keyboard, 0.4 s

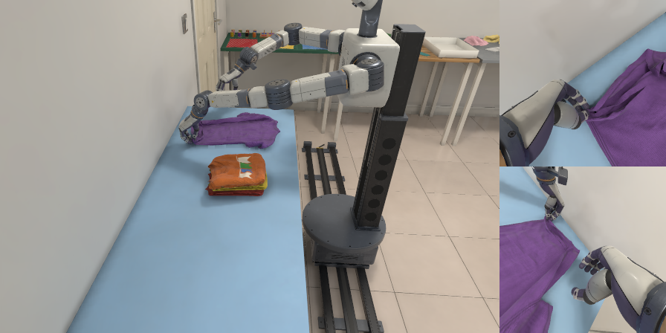R -108 695 1700, -9 99 -10, -91 -13 -40, 43, tips 15 18 125, 21 76 125, 4 76 125, -12 76 121, -28 79 109. L -254 787 1426, 15 99 8, 98 -14 -12, 0, tips 15 -43 122, 22 -56 125, 4 -55 124, -12 -51 122, -28 -53 110. Base. Camera 816, 0 55 84, 100 -1 0

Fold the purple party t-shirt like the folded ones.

R> d58 r4 w27 i2 q7 x1
